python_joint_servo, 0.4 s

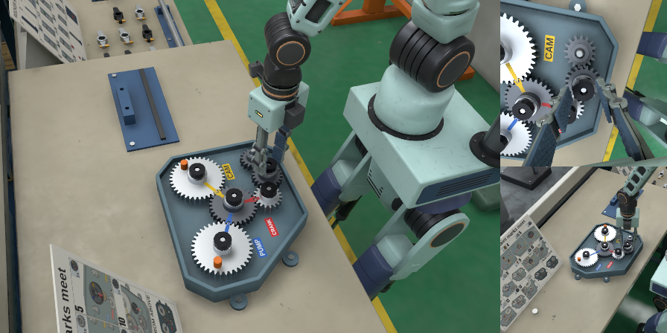R joints -12 9 -20 145 6 26 -127, 299 -32 101, 0 0 -100, -91 -41 1, 40. Torso joints 405. Base. Camera 605 551 828, -27 -60 -75, -94 34 7
arm.servo_j([-0.214, 0.157, -0.342, 2.538, 0.110, 0.462, -2.221])
arm.gripper.move(0.040)
torso.move(0.405)
base.move(0.000, 0.000, 0.000)

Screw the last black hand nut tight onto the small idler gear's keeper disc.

arm.gripper.move(0.018)
